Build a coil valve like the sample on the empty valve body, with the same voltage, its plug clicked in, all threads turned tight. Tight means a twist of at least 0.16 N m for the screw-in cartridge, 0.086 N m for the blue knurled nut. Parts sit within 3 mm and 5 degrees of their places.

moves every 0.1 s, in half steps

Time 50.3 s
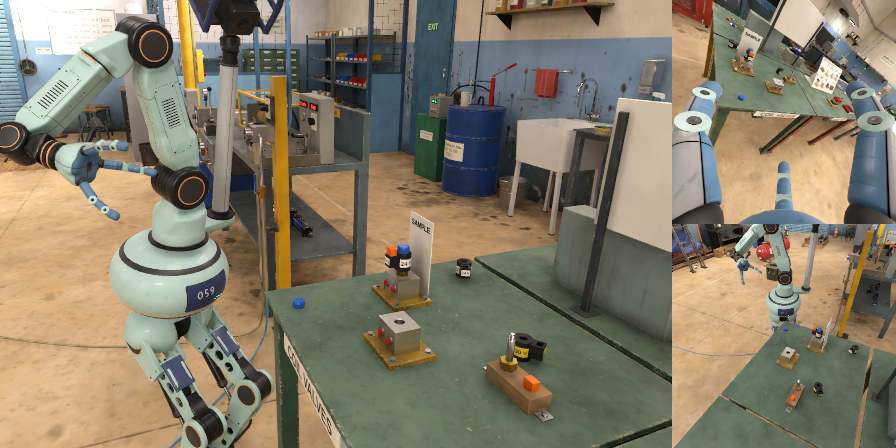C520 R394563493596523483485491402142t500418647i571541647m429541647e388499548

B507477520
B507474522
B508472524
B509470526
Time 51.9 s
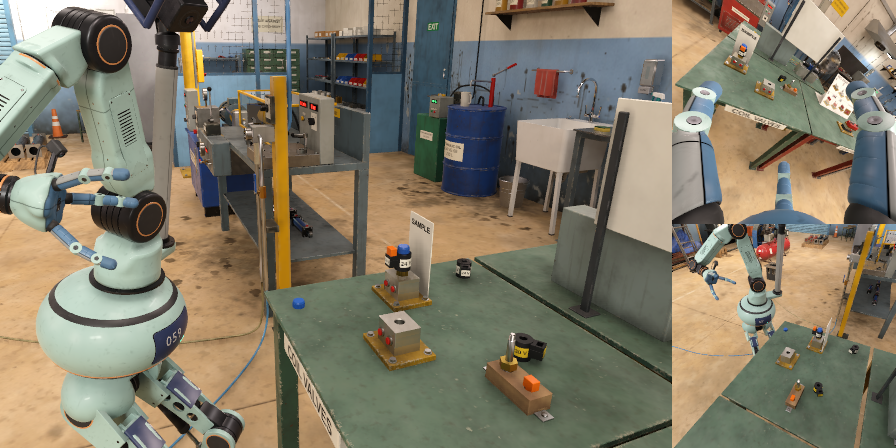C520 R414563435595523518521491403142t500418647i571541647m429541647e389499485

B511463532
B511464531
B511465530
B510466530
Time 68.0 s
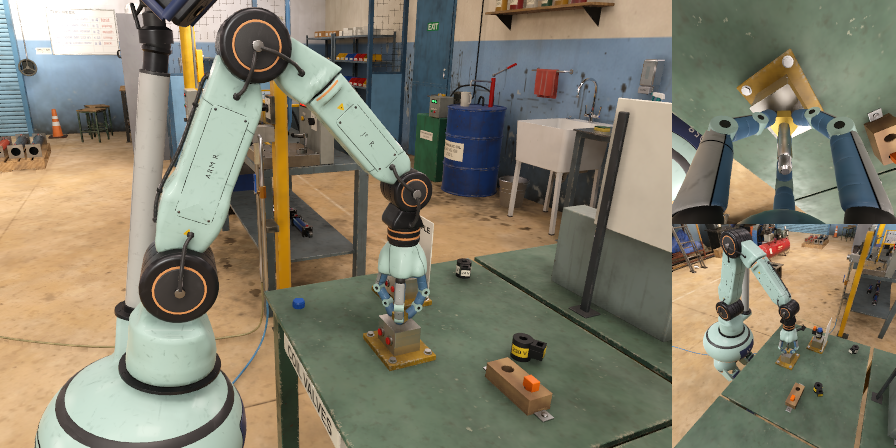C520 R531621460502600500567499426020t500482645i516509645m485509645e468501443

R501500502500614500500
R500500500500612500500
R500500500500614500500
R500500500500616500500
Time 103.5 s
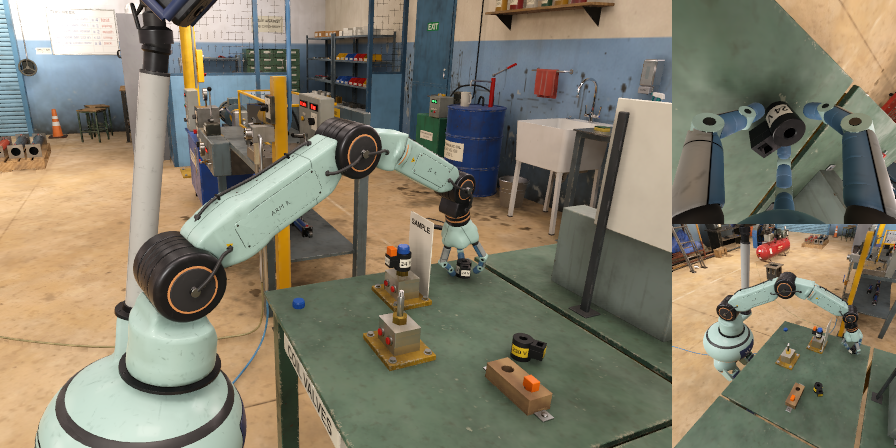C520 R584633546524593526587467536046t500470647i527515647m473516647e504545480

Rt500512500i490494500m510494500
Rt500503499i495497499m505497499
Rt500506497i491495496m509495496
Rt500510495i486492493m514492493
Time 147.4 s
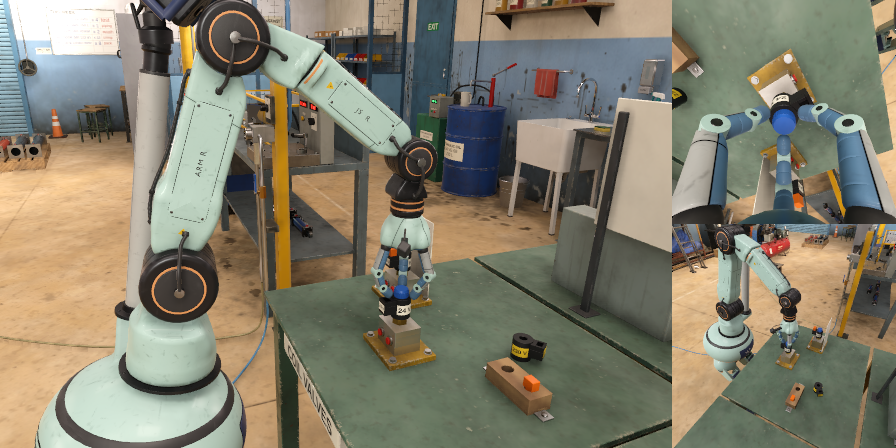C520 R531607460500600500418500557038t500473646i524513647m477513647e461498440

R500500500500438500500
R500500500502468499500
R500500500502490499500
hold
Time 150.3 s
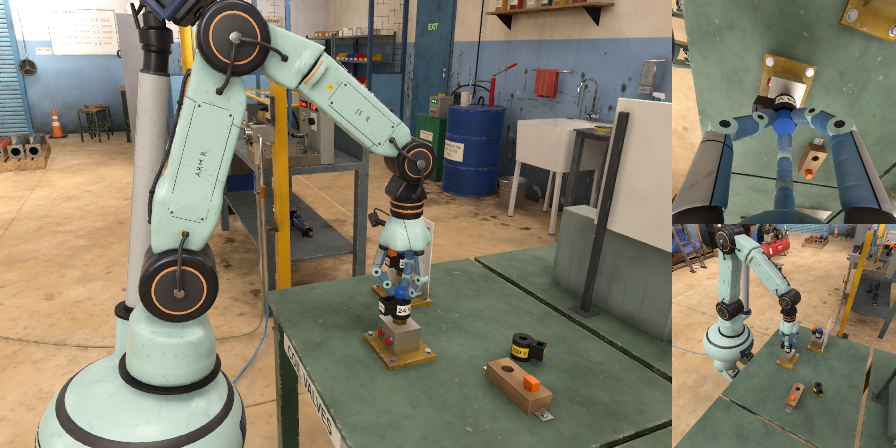C520 R531607460500600500600500498021t500482645i517508646m485510645e461498441

R502498499500616500500
R502498499500616500500i468484476
R500498500500612500500
R500498500500600500500
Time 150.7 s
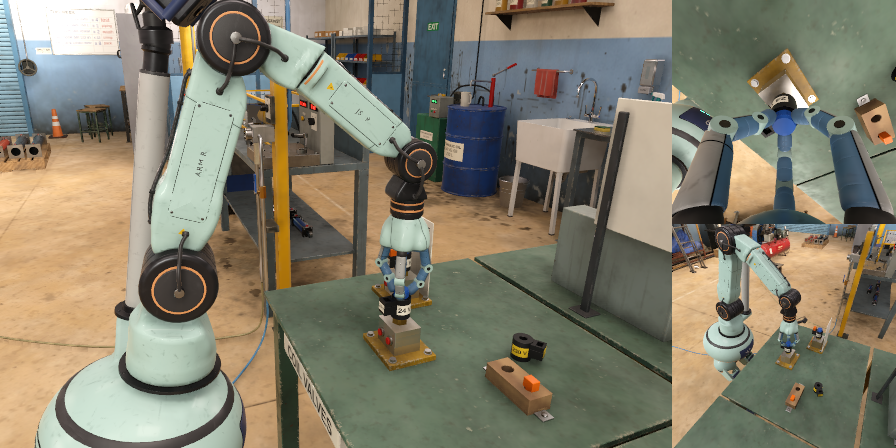C520 R531607460500600500571500430021t500482645i517508646m485510645e461498441

R502498499500584500500
R502498499500572500500
R502498499500566500500
R502498499500560500500i466487477m527478478
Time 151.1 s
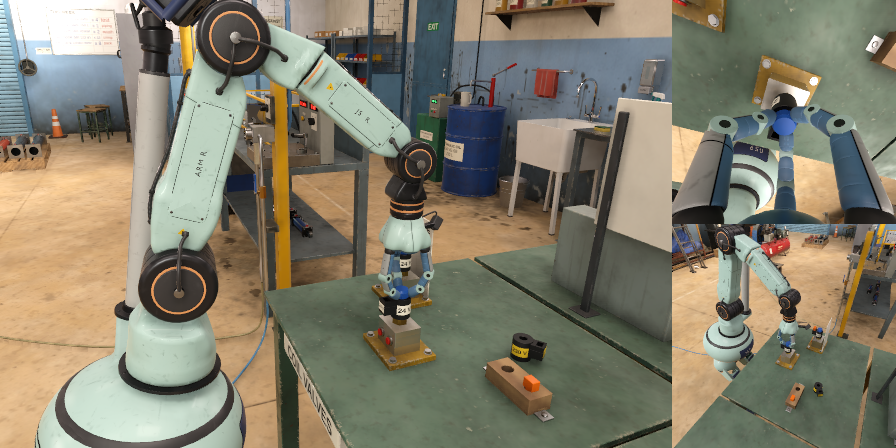C520 R531608460500600501512501401021t500482645i518506645m486512645e461498440

R502498499500558500500
R502496499500544500500i465491477m525474477
R500496500500528500500
R500498500500522500500i464493477m524472477
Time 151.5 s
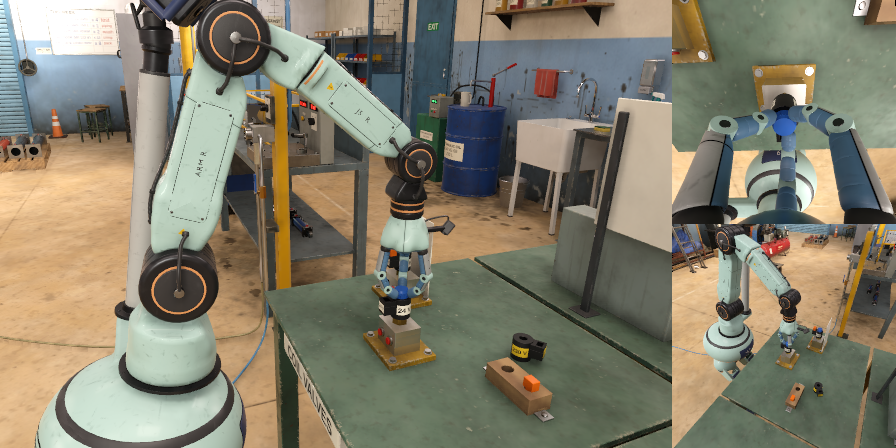C520 R531608460500600501480501402021t500482645i518504645m488514645e461498440

R500500500500496500500
Ri464495478m523470477
hold
hold
Rt501525486i463495478m523469477
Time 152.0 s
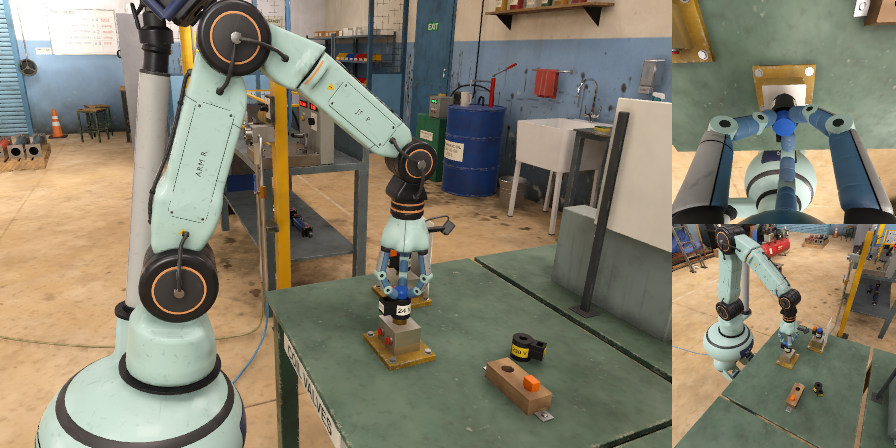C520 R531608460500600501482501402021t500482645i518505645m487514645e461498440

R500498500t501519490i471493483m521476482
R501488497499496498500t500507497i490498496m507492496
R505476496500490496500t500499500i501500500m499501500
R518458485501474485500t500497500i502502500m498502500
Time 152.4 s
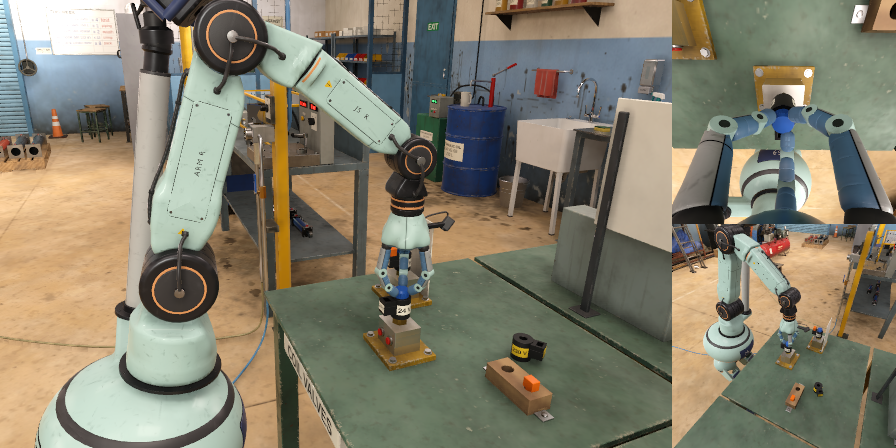C520 R532606460501600501486501401023t500481646i517505645m485514646e460498440

R533448468502456471500t500495499i506503500m497502499
R546462457499446462500t500491501i509507501m491503501
R556476449491440454500t500493501i507507501m491501501
R563488445482434451500t500495501i504507501m492500501
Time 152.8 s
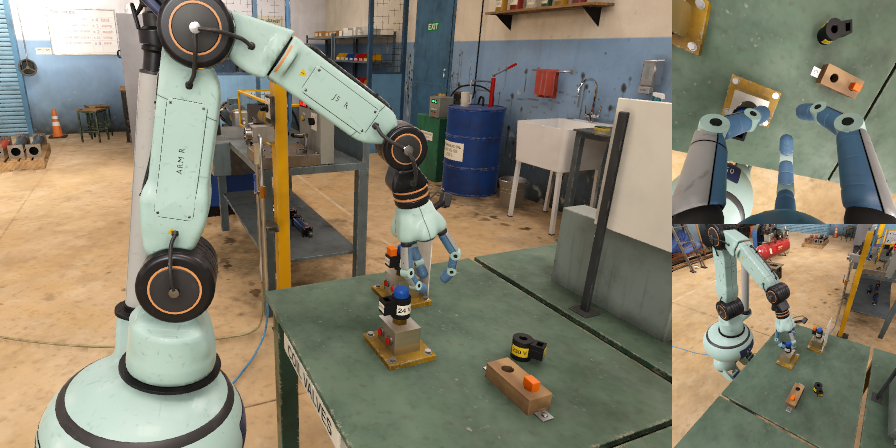C520 R544597450531595504530495405039t500472646i525511646m478516646e450496437

R566496441474428454500
R571504439465426468500t500498500
R576512435456424485500
R582522435451420499500m499500500
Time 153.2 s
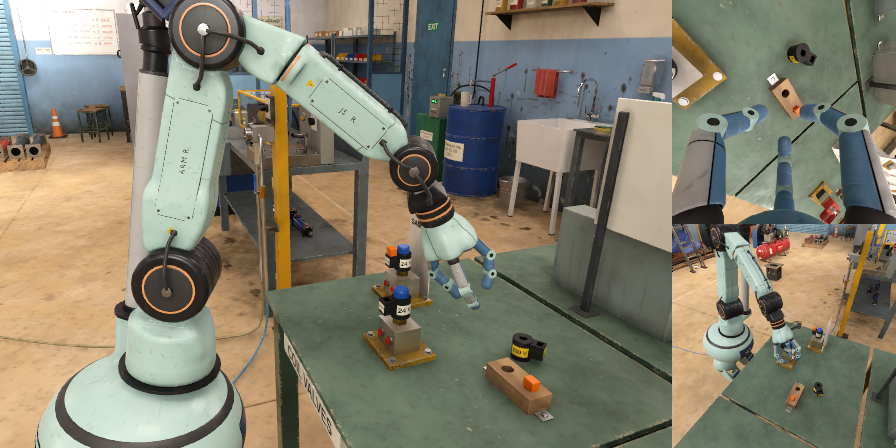C520 R560598437546589502573464442043t500470646i525514646m475516647e455497438

R584530434450416510500
R581544436457416522500
R574556440464420529500
R560564454472430523500
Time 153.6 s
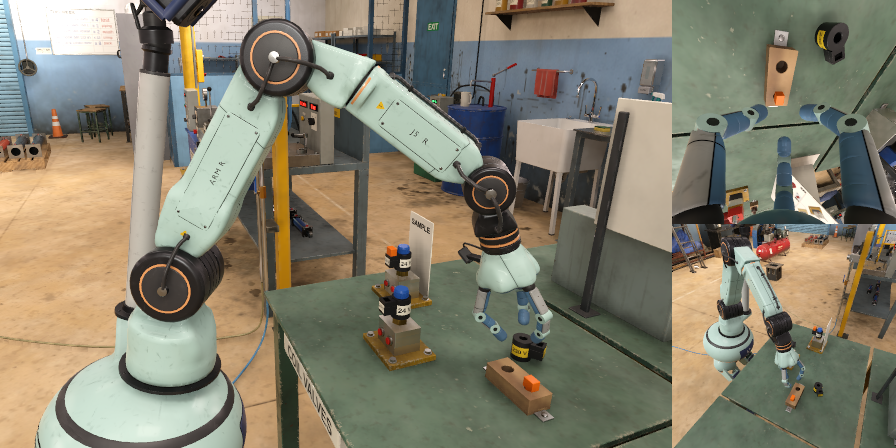C520 R575606424532595499595468499044t500470646i525514646m474516647e480505435

R539564468482442515500
R517550483488462507500
R504532494494478500500
R500516500497490499500
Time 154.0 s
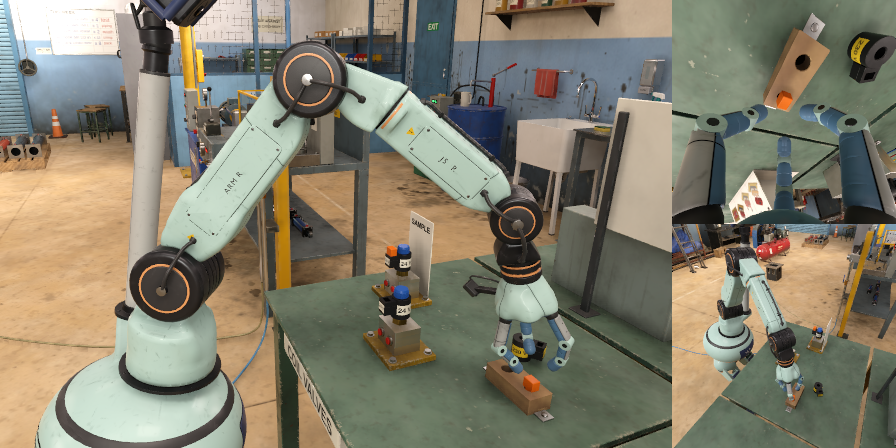C520 R580618420525597499592477532044t500470646i525514646m474516647e491512432

hold
hold
hold
hold
R503502501500498506500t500502500i497499500m503498499
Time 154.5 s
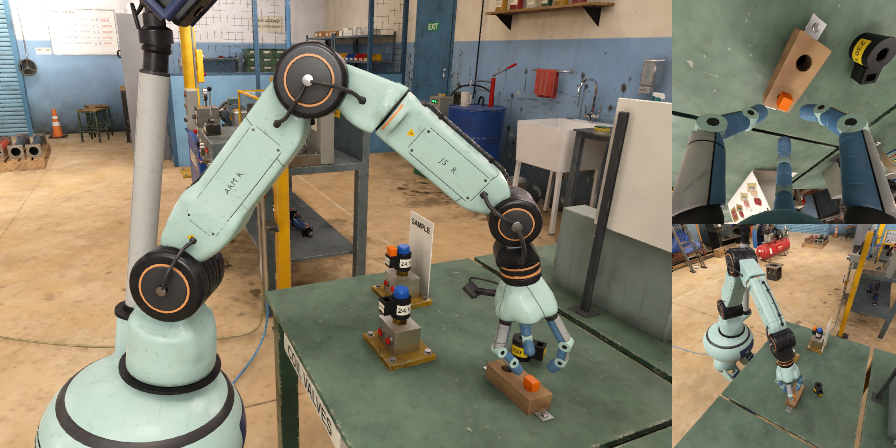C520 R580618420525597498592477532044t500470646i525514646m474516647e491512432

R504506500500496513500t500507498i491495497m510494497
R507514502500494523500t500503499i496498499m504497499
R508522504501492532500t500508497i490494496m510494496
R508532504502494527500t500498502i504502502m496502502
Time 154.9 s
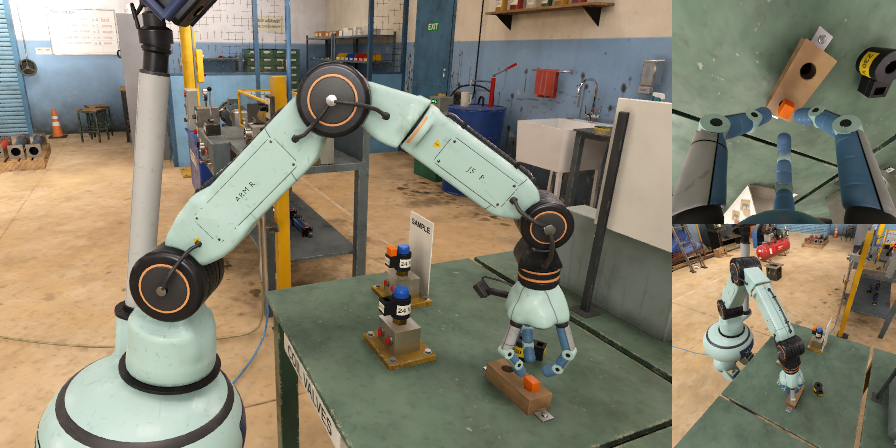C520 R581621420507600500593494537027t500477644i517510644m482510644e499519431

R505540502501496519500t500497502
R503536501500498511500
R500528500i503502501
R500516500
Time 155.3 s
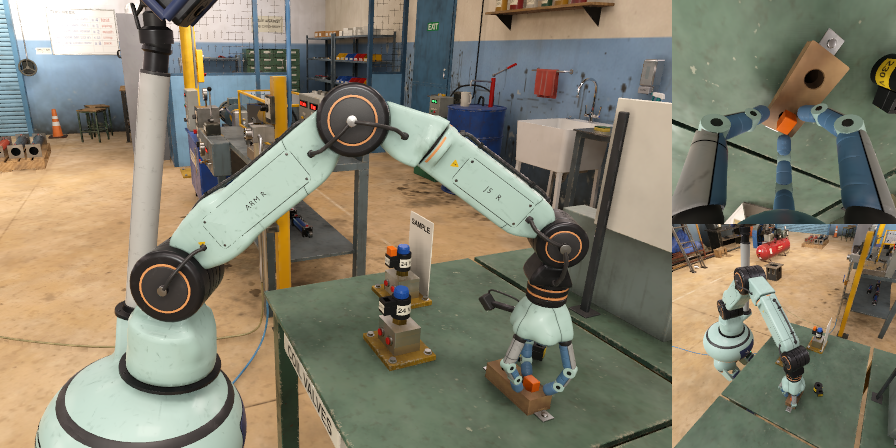C520 R581629421500600500592500538038t500473647i523513647m477514647e506525431

R500506500
hold
hold
hold
Rt500512500i490494500m510494500
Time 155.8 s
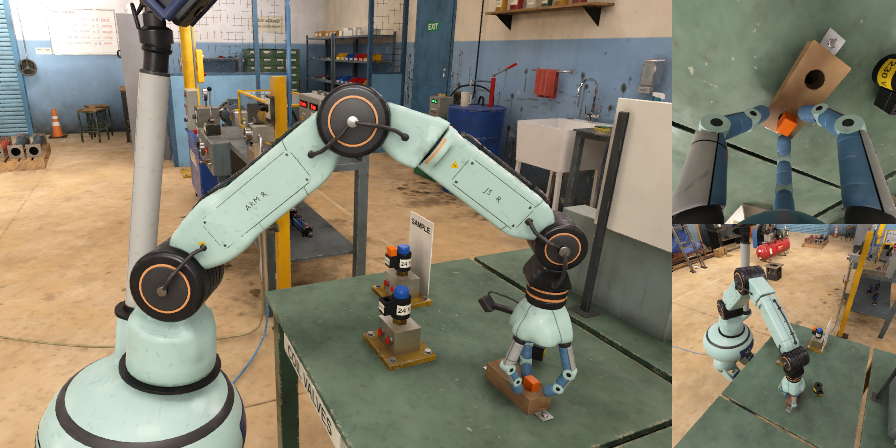C520 R581629421500600500592500538038t500473647i523513647m477514647e506525431

Rt500508497i491495496m509494496
Rt500504500i496498500m504498500
Rt500502499i497499499m503498499
Rt500512495i484491492m516492492
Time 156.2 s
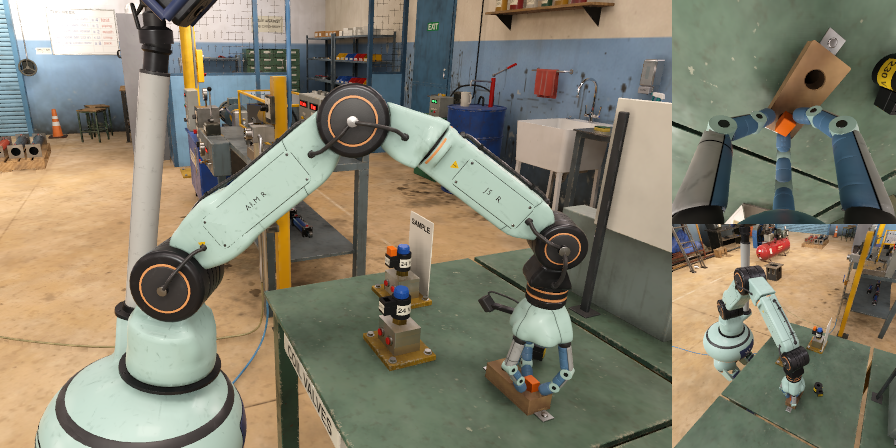C520 R581629421500600500592500538024t500481646i518510646m482509646e506525431

Rt500523488i471484481m529484481
Rt500525485i466482474m534482474
Rt500520488i467484476m532484476
R500494500
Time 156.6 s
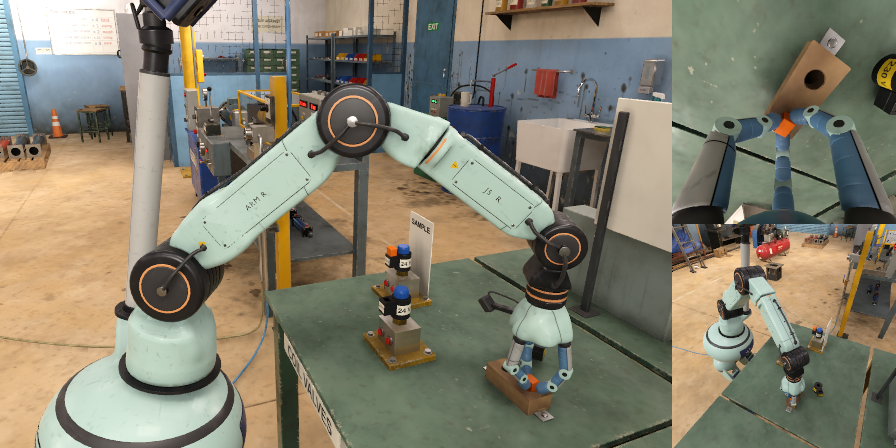C520 R581629421500600500592500538015t500488643i516507645m485507645e506525431

R500482500t500518489i468485477m531485477
R496460501i469485478
R491436505t500517490i469486478m530485478
R476420515
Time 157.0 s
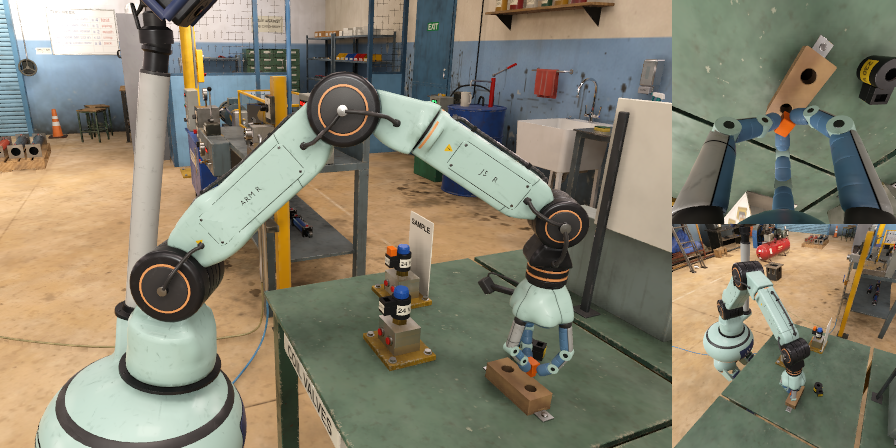C520 R580618422500600500592500538015t500488643i516507645m485507645e502522431

R454410530m530486478
R434414542i470486479m530486479
R421428551
R410444557
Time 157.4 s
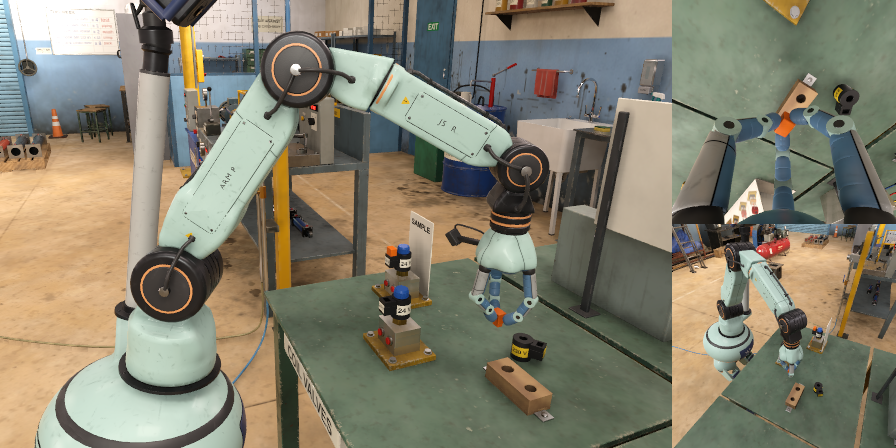C520 R565601431501600500592499538015t500488643i516507645m485507645e486509436

R404456562
R400468563
R396478565501502502500
R397490566
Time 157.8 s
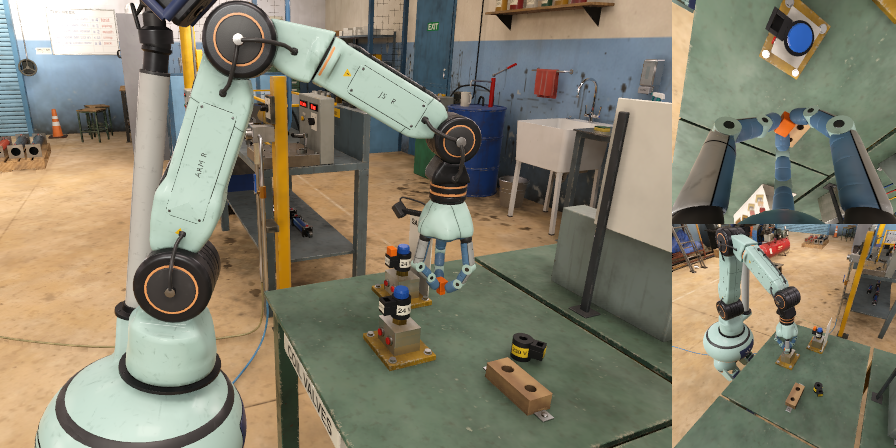C520 R543595445501600500593499537015t500488643i516507645m485507645e465499439

R399502566t500516491i469487479m530487479
R408518558
R427534544
R455540528
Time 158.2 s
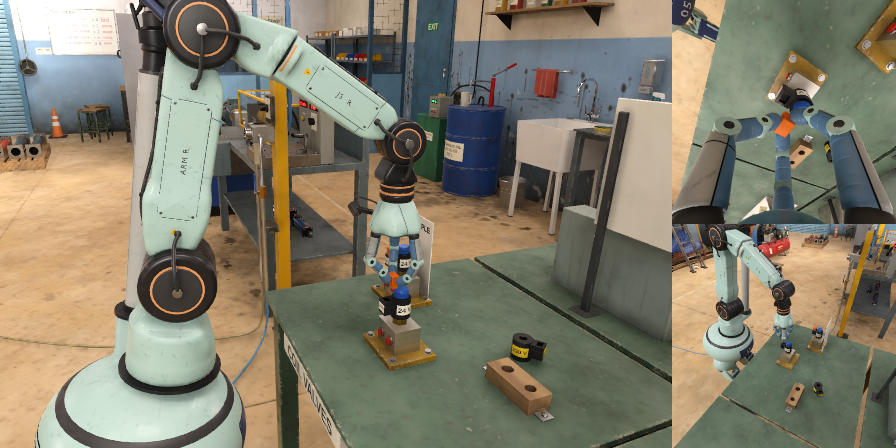C520 R525600456501600499593499537015t500488643i516507645m485507645e452496438

R480534514
R495522504
R500510500
hold
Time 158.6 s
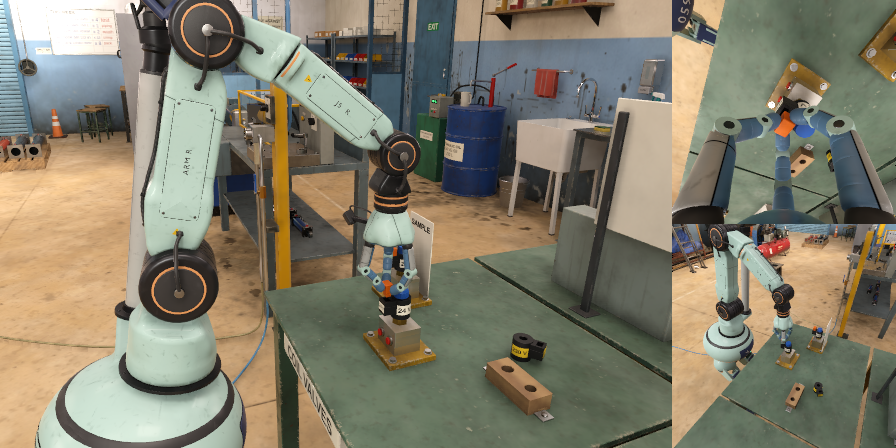C520 R524604457500600500593500537015t500488643i516507645m485507645e453496438

hold
Ri469488479m530488479
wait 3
R500502500
R500506500499500503500
R501508502498498505500
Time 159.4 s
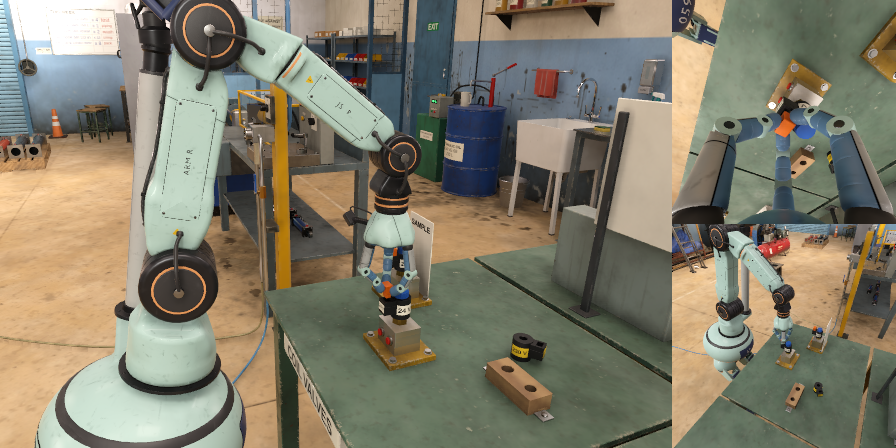C520 R524605457499600499593501537015t500488643i516507645m485507645e453496438

R501508502498498505500
R501508502497500503500
R500508500
R500508500
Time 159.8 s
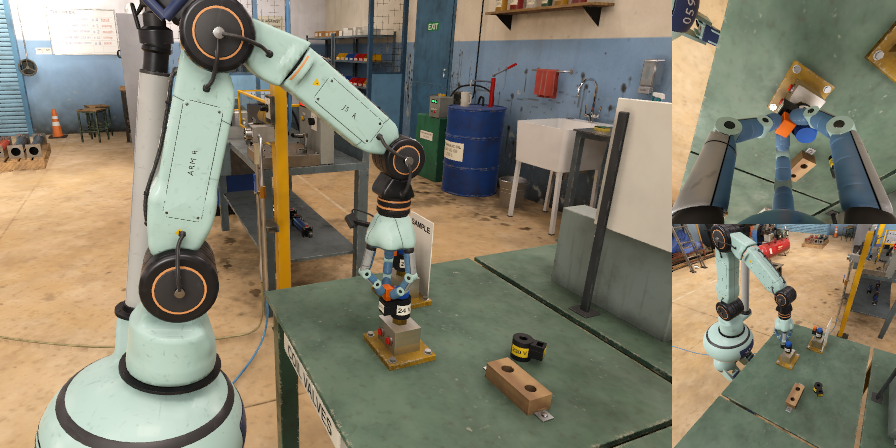C520 R524606457497600498592504538015t500489643i516507645m485507645e456497439

R500510500t500514492i469489479m531489479
R500512500
R500514500
R500518500
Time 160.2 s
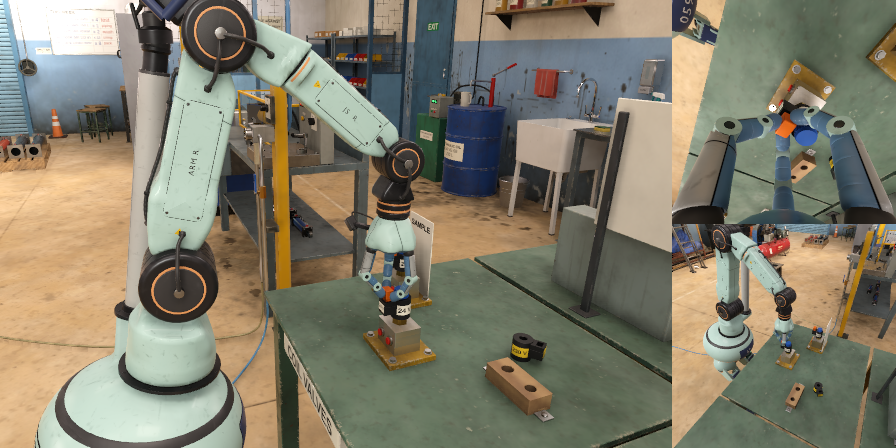C520 R524608457497600498593503538015t500489642i516508645m485507645e457497439

R498520501501500502500
R498518501
Rt500516491i472485480m529485480
R500510500
R500506500t500516490i471485479m529485479
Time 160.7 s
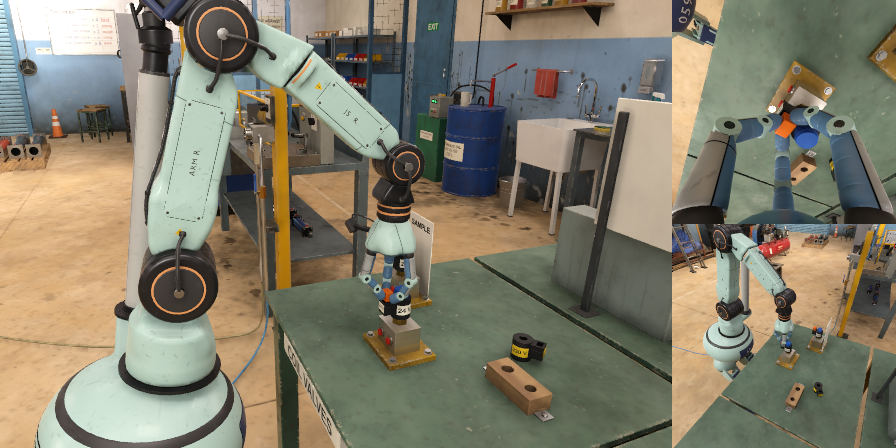C520 R524608457497600498592504538014t500489643i516507645m484506645e457497439

R498502501
R498498501
R500496500
R500496500
hold
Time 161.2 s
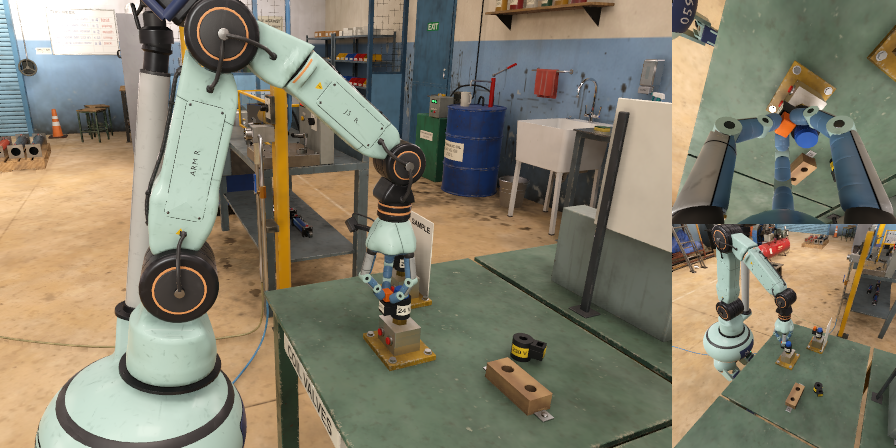C520 R524608457496600498592504538015t500489643i516507645m484506645e457497439

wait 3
Rt500509495i484492491m516493491
R498498501t500501500i499500500m501500500
Rt500498500i502501500m498501500
R500496500t500496500i503502500m497502500
R500486500t500487501i509505500m492505500
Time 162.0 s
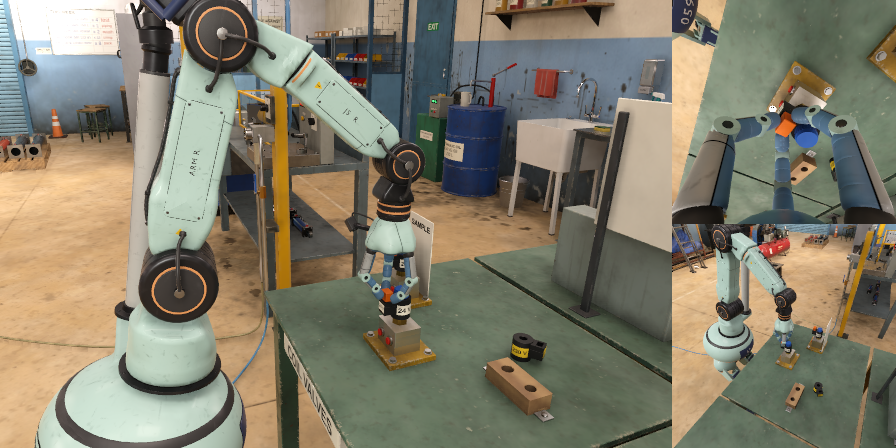C520 R524608457496600498592504538020t500486643i518508645m481508646e457497439

R500470500t500478502i517511500m484512500
R500448500502500495500t500481503i513509501m487510501
R500430500503500486500t500488502
R497424499508500471500t500495501
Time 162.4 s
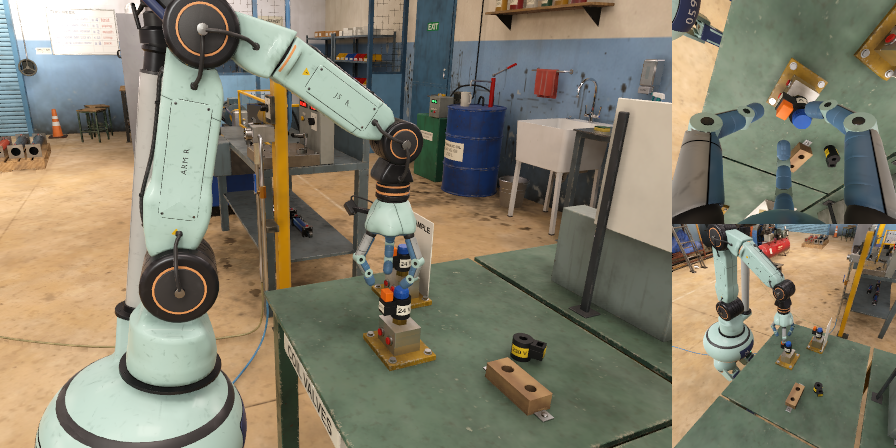C520 R524597458501600499593499538057t500465646i532518646m468518646e449496437

R496428500513500461500
R495436498514500458500
R497442499512500463500t500499500i500501500
R500454500508500476500
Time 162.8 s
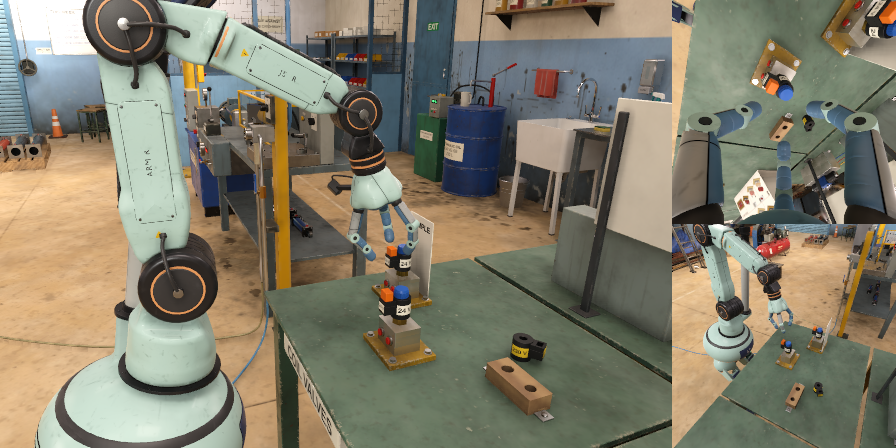C520 R524582457530595509588469536059t500463646i533518646m467519646e426495430

R500466500504500488500
R500482500
hold
hold
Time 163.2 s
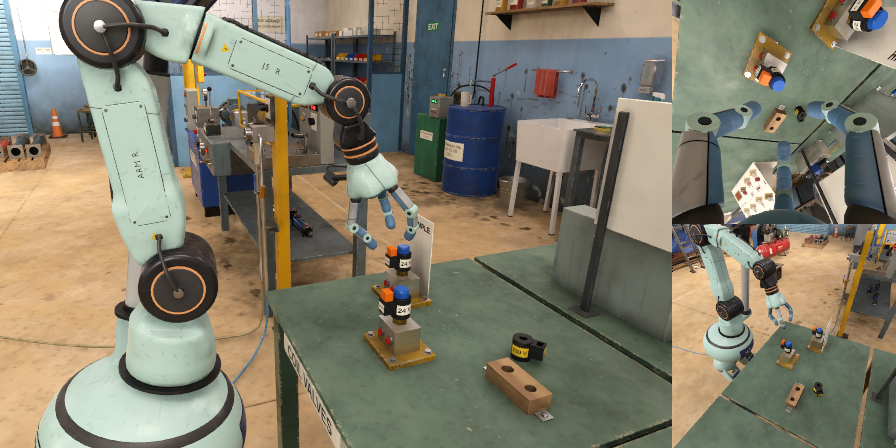C520 R524578457535593511586463536060t500462646i533519646m467519646e421496429

hold
hold
hold
hold
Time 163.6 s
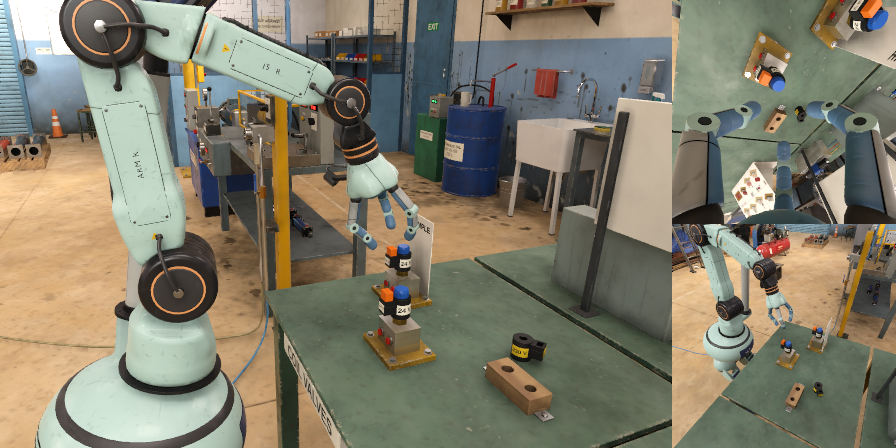C520 R524578458535593510586463536060t500462646i533519646m467519646e421496429

hold
hold
hold
hold
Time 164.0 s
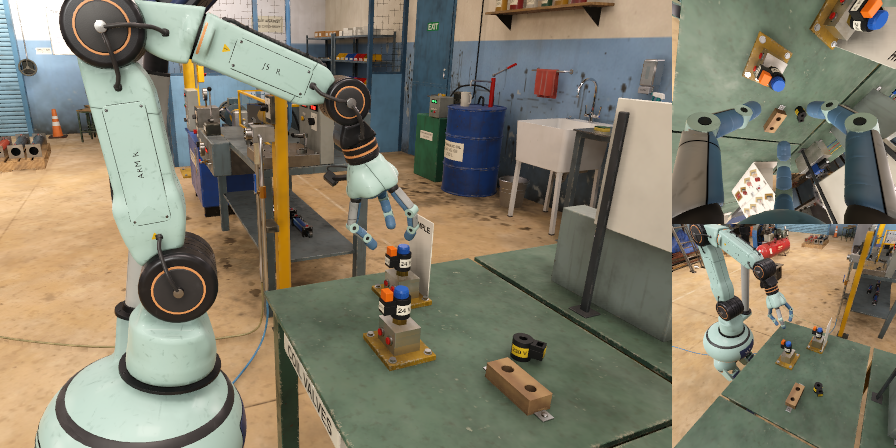C520 R524578458535593510586463536060t500462646i533519646m467519646e422496429

done
